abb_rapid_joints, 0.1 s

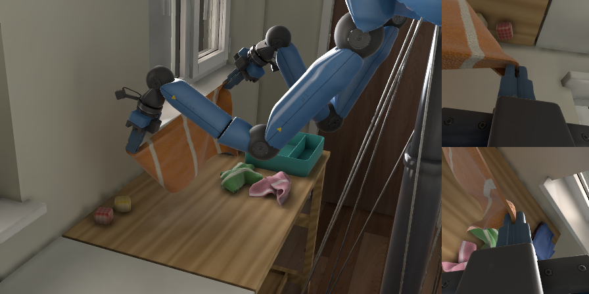R joints -40 20 130 -27 -111 -45, 502 10 422, 68 1 -73, 67 -42 62, 3. L joints 12 28 94 1 -100 170, 644 335 292, 37 7 -93, -4 100 5, 4. Torso joints 757. Base. Camera -154 1469 875, 39 -84 -39, -90 -43 4
T_ROB_R: MoveAbsJ [-39.5,19.5,129.9,-27.1,-110.9,-44.6], vmax, fine, tool0;
T_ROB_R: g_MoveTo 2.8;
T_ROB_L: MoveAbsJ [12.2,28.2,94.4,0.9,-100.4,170.0], vmax, fine, tool0;
T_ROB_L: g_MoveTo 4.0;
Set_torso [756.7];
Set_base [0.0,0.0,0.0];

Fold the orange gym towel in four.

T_ROB_R: MoveAbsJ [-40.9,22.6,129.1,-30.8,-110.8,-46.4], vmax, fine, tool0;
T_ROB_R: g_MoveTo 0.0;
T_ROB_L: MoveAbsJ [11.8,27.3,92.8,1.0,-98.4,170.0], vmax, fine, tool0;
T_ROB_L: g_MoveTo 1.1;
Set_base [0.0,0.2,0.0];
